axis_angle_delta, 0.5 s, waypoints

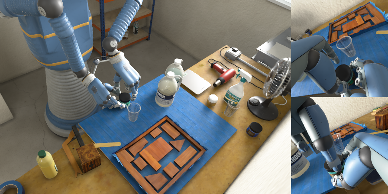R 740 -6 42, 45 67 -58, 85 -51 7, 38, tips 27 31 198, 26 117 200, 11 72 101, -19 69 90. L 749 8 101, -1 -2 -100, -97 -26 1, 52, tips 27 -21 198, 26 -128 200, 11 -70 119, -18 -65 106. Camera 1426 -611 1090, -43 52 -74, 68 72 11

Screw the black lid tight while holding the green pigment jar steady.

right position: 0.0 -0.1 -0.1; rotation: 0.12 -0.98 -0.13 0.1; gripper: 2.3; thumb: 0.2 3.8 -0.9; index: 0.6 -3.5 -0.9; middle: 0.0 0.0 0.1; ring: 0.0 -0.1 0.0
left position: -0.1 -0.2 -0.3; rotation: 0.02 0.01 1.00 59.0; gripper: 5.1; thumb: 0.0 -0.1 0.0; index: 0.0 0.0 0.0; middle: 0.0 0.0 0.0; ring: 0.0 0.0 0.0
